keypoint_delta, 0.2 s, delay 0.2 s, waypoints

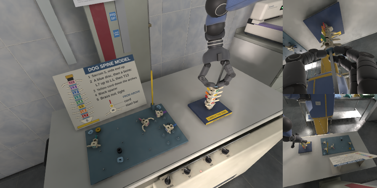R 318 443 513, 11 90 -43, 99 -14 -4, 10, tips 0 -20 159, 15 19 161, -15 7 159. Base. Camera 616, -6 67 74, 100 9 0

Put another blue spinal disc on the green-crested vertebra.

R500505498510499500489502501t500502499i500496499m500500500 B500500500
